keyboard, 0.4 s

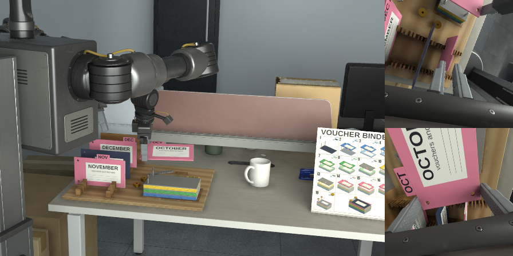R -151 568 1758, 0 97 24, 1 24 -97, 104. L -301 502 1790, 31 92 -23, 0 -24 -97, 14. Base. Camera 1489, 1 27 96, 100 -3 0

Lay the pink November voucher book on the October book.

R> d20 f28 s5 k11 e8 j1 x9 L> a30 f26 s21 i11 e7 j8
